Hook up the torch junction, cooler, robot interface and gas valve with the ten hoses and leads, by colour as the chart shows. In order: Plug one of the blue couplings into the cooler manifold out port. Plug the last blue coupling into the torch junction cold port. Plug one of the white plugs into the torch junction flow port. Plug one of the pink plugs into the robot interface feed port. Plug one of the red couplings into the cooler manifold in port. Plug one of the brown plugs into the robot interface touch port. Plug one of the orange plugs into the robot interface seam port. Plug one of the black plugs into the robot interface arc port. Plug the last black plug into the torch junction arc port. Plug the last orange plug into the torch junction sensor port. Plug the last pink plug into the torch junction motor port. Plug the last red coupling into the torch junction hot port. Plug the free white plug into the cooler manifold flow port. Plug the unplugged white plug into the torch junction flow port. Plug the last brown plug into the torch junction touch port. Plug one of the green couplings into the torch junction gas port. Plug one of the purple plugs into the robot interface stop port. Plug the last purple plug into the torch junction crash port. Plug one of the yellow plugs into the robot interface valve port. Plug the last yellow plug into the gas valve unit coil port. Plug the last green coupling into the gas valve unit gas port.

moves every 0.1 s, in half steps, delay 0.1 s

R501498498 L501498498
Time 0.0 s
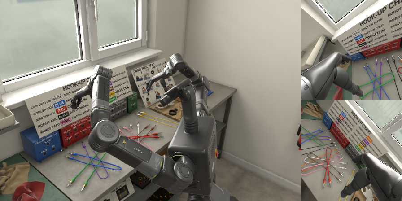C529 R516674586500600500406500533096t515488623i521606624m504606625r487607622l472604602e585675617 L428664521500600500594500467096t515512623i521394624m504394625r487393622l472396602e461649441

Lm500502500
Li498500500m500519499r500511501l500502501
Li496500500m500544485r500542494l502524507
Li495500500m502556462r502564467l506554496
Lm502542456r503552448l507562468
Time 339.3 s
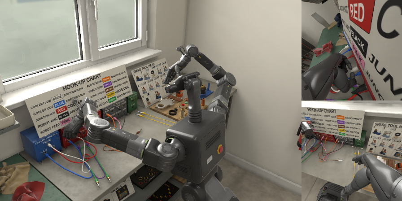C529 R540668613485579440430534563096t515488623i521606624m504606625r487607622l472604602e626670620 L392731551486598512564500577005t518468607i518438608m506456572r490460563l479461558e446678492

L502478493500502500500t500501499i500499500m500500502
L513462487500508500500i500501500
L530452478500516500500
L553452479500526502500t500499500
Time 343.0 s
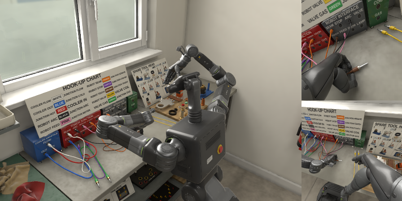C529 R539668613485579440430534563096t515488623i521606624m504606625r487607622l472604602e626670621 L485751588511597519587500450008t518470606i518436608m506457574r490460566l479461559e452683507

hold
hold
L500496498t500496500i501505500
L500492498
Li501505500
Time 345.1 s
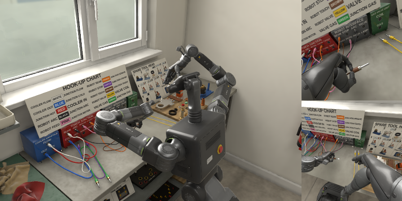C529 R539668613485579440430534563096t515488623i521606624m504606625r487607622l472604602e626670621 L484736585511597519587500450000t518463606i520447608m506456565r490459558l479460552e451675502

L495494497500494500500t501487493i501513492m500499498r500499499l500499499
L489488497500486500500
L479478497500474500500
L468472497500464500500
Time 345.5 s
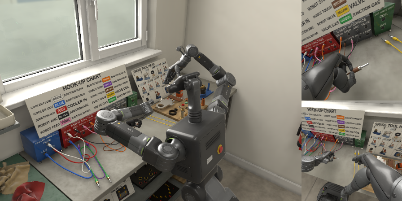C529 R539668613485579440430534563096t515488623i521606624m504606625r487607622l472604602e626670621 L483735585510597520589500455000t518463606i520447608m506455563r490458556l478458551e452674503

L458464496500454500500
L452460495500446500500
L447464494500442500500
L445472493500440500500t502485491i502514490r500499499
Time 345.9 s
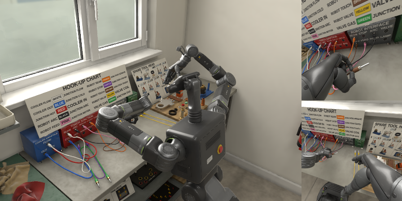C529 R539668613485579440430534563096t515488623i521606624m504606625r487607622l472604602e626670621 L474728585504597522599500486000t518463606i520447608m506455563r490458556l478458551e454671505

L440484490498440500500t502486492i502513491
L438492488499440502500
L436502489500442502500
L436506489500442500500e515500521
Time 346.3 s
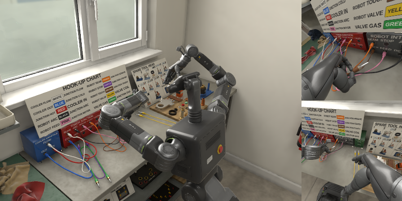C529 R539668613485579440430534563096t515488623i521606624m504606625r487607622l472604602e626670621 L462726584494598521597500526000t518463606i519447608m506455563r490457556l478458551e456670508

L433508487500440500500e520492524
L436506489500440500500
L438512488500448500500
L444520491500456500500
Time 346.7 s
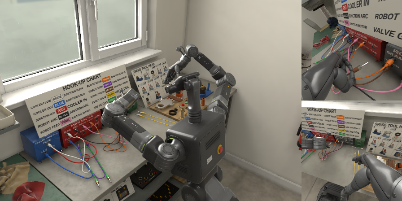C529 R539668613485579440430534563096t515488623i521606624m504606625r487607622l472604602e625671621 L449728582487598517579499562000t518463606i519447608m506455563r490457556l478458551e459670512

L451532491500466502500t502484491i503515490
L459542493500476502500t502486493i503513492
L465548492500488500500
L467548490500496500500i503513491
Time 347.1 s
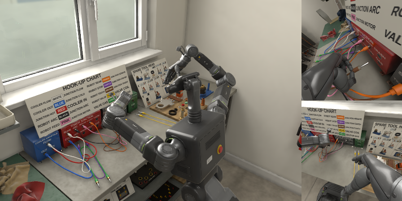C529 R539668613485579440430534563096t515488623i521606624m504606625r487607622l472604602e625671621 L440734581484598514565500576000t518463607i519447608m506455563r490457556l478458551e461676516

L467542483t502486492
L463532476
L466520471
L469510473
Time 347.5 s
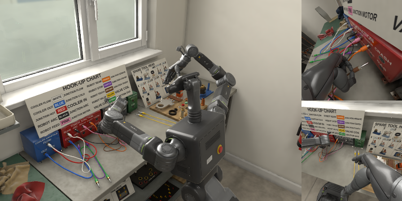C529 R539668613485579440430534563096t515488623i521606624m504606625r487607622l472604602e626671621 L432743577483598514563500578000t517463607i519447609m506455563r490457556l478458551e458681514

L478506478
L486504483
L493500489
L497498495
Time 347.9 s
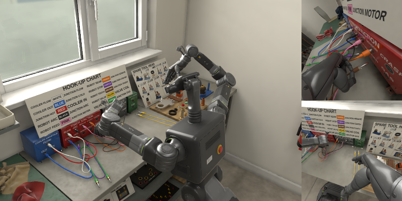C529 R539668613485579440430534563096t515488623i521606624m504606625r487607622l472604602e626671621 L428744574483598514563500577000t518463607i519447609m506455563r490457556l478458551e455682511

hold
hold
hold
hold
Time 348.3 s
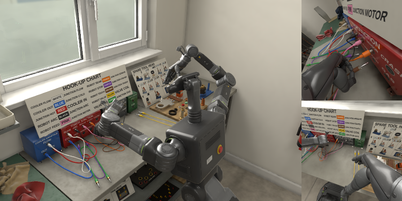C529 R539668613485579440430534563096t515488623i521606624m504606625r487607622l472604602e626671621 L428744574483598514563500577000t518463607i519447609m506455563r490457556l478458551e455682510

hold
L496498499500502500500
L490498502500504500500
L483498508500506502500
L482498511502508501500
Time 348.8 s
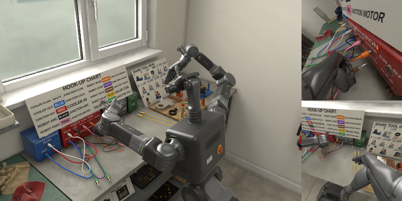C529 R539668613485579440430534563096t515488623i521606624m504606625r487607622l472604602e626671621 L427744574483598514565500576000t518463607i519447609m506455563r490457556l478458551e455682510

L484496510t502485491i503515490
L487496507t502482489i504517488
L489498507t503480487i505519485
L489498507t503477485i505521483
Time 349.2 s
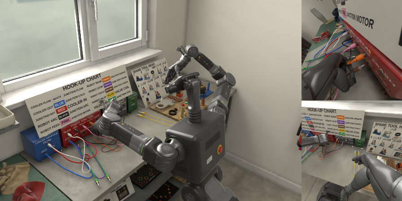C529 R539668613485579440430534563096t515488623i521606624m504606625r487607622l472604602e626671621 L424744577483597515567500574000t518463607i519447609m506455563r490457556l478458551e456682511

L489496507t504475482i506523480
L493496504t504473480i506525478
L496498501
hold
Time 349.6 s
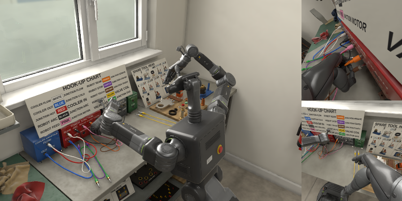C529 R540668613485579440430534563096t515488623i521606624m504606625r487607622l472604602e626671621 L422744578484598515567500574000t517462607i519447609m506455563r490457556l478458551e457683513

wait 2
L496496501502498501500
L493494504503498503500
L490492509503498505500
L486494510503498503500
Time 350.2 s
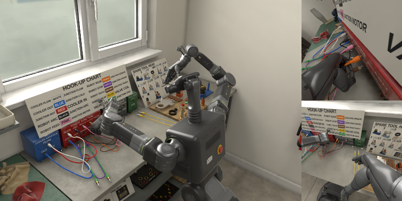C529 R540668613485579440430534563096t515488623i521606624m504606625r487607622l472604602e625671621 L422744578483597515566500575000t517462607i519447609m506455563r490457556l478458551e457683513

L484494510503498503500
L486494510
L482494511503498503500
L482494511
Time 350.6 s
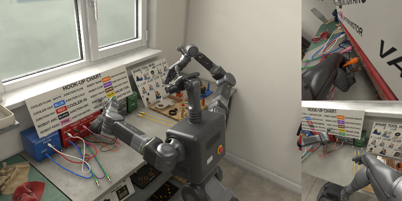C529 R540668613485579440430534563096t515488623i521606624m504606625r487607622l472604602e625671621 L420744580481597516565500576000t517461607i519447609m506455563r490457556l478458551e459684515

L485496508
hold
L494494501502500501500
hold
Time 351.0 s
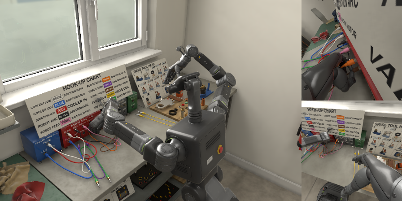C529 R540668613485579440430534563096t515488623i521606624m504606625r487607622l472604602e625671621 L419744581480597516565500576000t517461607i519447609m506455563r490457556l478458551e460684517

hold
L491496504
L487496507
L488498509
hold
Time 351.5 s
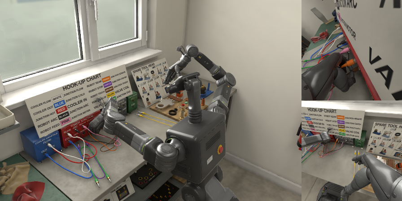C529 R540668613485579440430534563096t515488623i521606624m504606625r487607622l472604602e625671621 L418744582480597516565500576000t517461607i519447609m506455563r490457556l478458551e460685517

L489498505
L492498502
L498498499
L501498496
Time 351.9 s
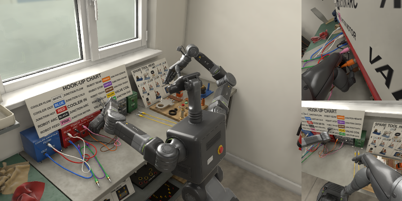C529 R540668613485579441430534563096t515488623i521606624m504606625r487607622l472604602e625671621 L418744582480597517565500576000t517461607i519447609m506455563r490457556l478458551e460685517

L501498496
hold
hold
hold
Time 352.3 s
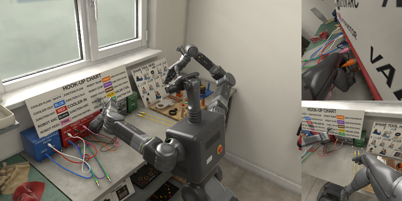C529 R539668613485579440430534563096t515488623i521606624m504606625r487607622l472604602e625671621 L418744582480596517565500576000t517461607i519447609m506455563r490457556l478458551e459684517

L500498500t504481486i505519484m500500502r500501502l500501501
Lt502495495i501503494m500500504r500502506l500501503
Lt501507499i499491498m500501510l501503506
Lt501509500i499489499l501502507
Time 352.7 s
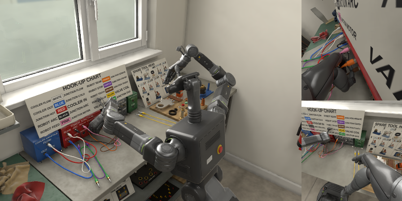C529 R539668613485579440430534563096t515488623i521606624m504606625r487607622l472604602e625671621 L418744582480596517565500576000t517462607i519446609m506456564r490458558l478459552e460684517

Lt500510501i499490500r500500502
L503494495t500506501i499492500m500500502r500500502
L506488490t499501500i499495500m500500502
L513480485500498500500t500499500r500500502l500500501
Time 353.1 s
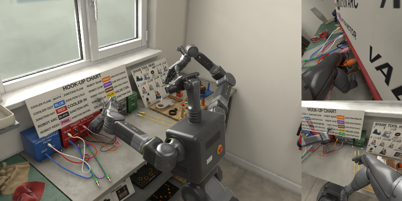C529 R540668613485579440430534563096t515488623i521606624m504606625r487607622l472604602e626671621 L419744582480596517565500576010t518471606i518435607m506456573r490459563l479461559e460684517

L518472479500494500500i500499501r500500502
L527462475500486500500t500499500i500501501
L530454472500476500500r500500502
L534446471500462498500i500502500r500501501
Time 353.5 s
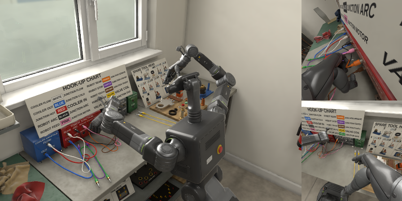C529 R539668613485579440430534563096t515488623i521606624m504606625r487607622l472604602e626671621 L422739579479596516562500579010t518470606i517433608m507457575r490459565l478461560e458681514

L536444471500450498500i500502500e524478521
L536446469500442498500e527480526
L533450467500440498500i500502500e533464527
L528460460500438498500e536450522
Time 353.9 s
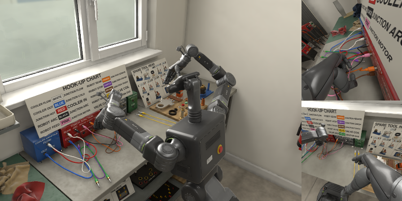C529 R540668613485579440430534563096t515488623i521606624m504606625r487607622l472604602e626670620 L428729573475596509535500594009t517470606i517435608m507457575r490460566l479461560e461676516

L524466455500438500500e534444512
L519478444500438498500e518456500
L516486437500438498500e503466489
L513494433500438498500e491474478
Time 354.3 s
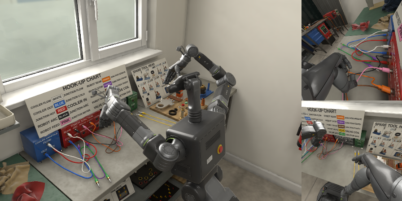C529 R540668613485579440430534563096t515488623i521606624m504606625r487607622l472604602e626670621 L433723565474597499494500600008t517470606i518436608m507457575r490460566l479461560e466666518

L512498431500438498500e479478466
Re502502500 L512500429500436498500e468484454
L511498427501438498500e460488444
L511502427501438498500e450500430
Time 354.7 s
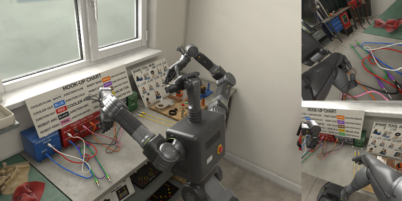C529 R539668613485579440430534563096t515488623i521606624m504606625r487607622l472604602e626670620 L436722552477597489454500589008t517470606i518436608m507457575r490460566l479461560e463661511

L510498430501438498500e448506420
L510498430501436498500
L510498430501438498500
L512498429500438498500
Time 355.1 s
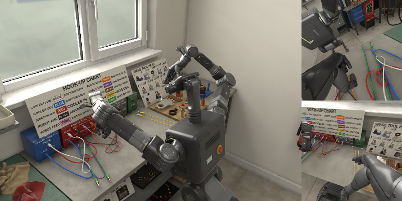C529 R539668613485579440430534563096t515488623i521606624m504606625r487607622l472604602e626671621 L438722538485597481422500562008t517470606i518436608m507457575r490460566l479461560e453660496

L512498429500438500500
L512502431500438500500e475502395
L510504432502438500500e475512389
L511512434501438498500e478528384
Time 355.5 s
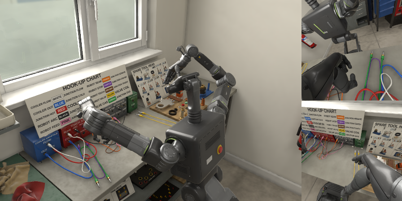C529 R540668613485579440430534563096t515488623i521606624m504606625r487607622l472604602e626671621 L441722525493597477403499525008t517470606i518436608m507457575r490460566l479461560e448658477

L514520437501438498500e483542379
L517528440502438500500e490548381
L516532445502440500500e499552383
L516532449502444500500e507548393
